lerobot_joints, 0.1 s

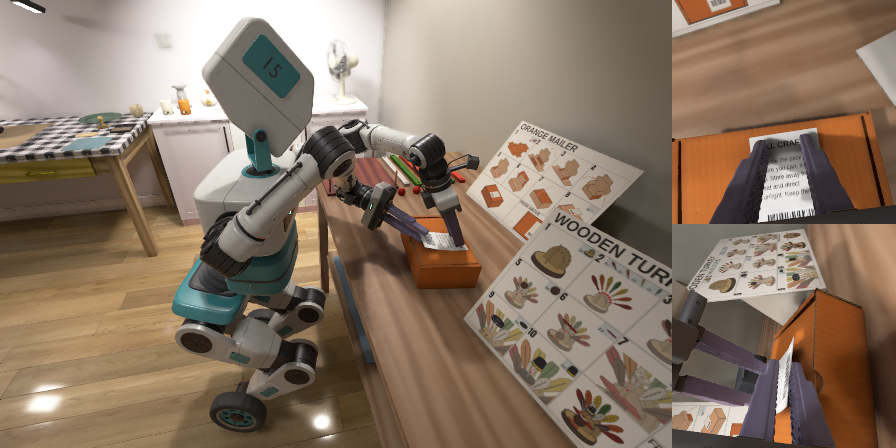R joints 135 -12 -122 106 -103 103 38, 501 -75 92, 79 -56 -23, -30 -3 -95, 12. L joints 115 -10 -95 51 -88 89 -114, 590 -73 89, 43 4 -90, 10 -99 0, 35. Torso joints 95. Base. Camera 334 -777 585, -7 83 -56, 100 8 0
{"right_j1.pos": 134.7, "right_j2.pos": -11.8, "right_j3.pos": -121.6, "right_j4.pos": 106.4, "right_j5.pos": -103.1, "right_j6.pos": 103.3, "right_j7.pos": 38.3, "right_grip.pos": 9, "left_j1.pos": 115.4, "left_j2.pos": -10.0, "left_j3.pos": -94.6, "left_j4.pos": 50.6, "left_j5.pos": -88.3, "left_j6.pos": 88.5, "left_j7.pos": -114.1, "left_grip.pos": 28, "t1.pos": 95.0, "forward.pos": 0.0, "left.pos": 0.0, "turn_left.pos": 0.0}

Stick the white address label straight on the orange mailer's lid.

{"right_j1.pos": 134.9, "right_j2.pos": -11.6, "right_j3.pos": -121.4, "right_j4.pos": 106.4, "right_j5.pos": -103.0, "right_j6.pos": 103.2, "right_j7.pos": 38.0, "right_grip.pos": 9, "left_j1.pos": 114.8, "left_j2.pos": -10.0, "left_j3.pos": -94.8, "left_j4.pos": 50.5, "left_j5.pos": -88.2, "left_j6.pos": 88.3, "left_j7.pos": -114.1, "left_grip.pos": 28, "t1.pos": 94.6, "forward.pos": 0.0, "left.pos": -0.1, "turn_left.pos": 0.0}
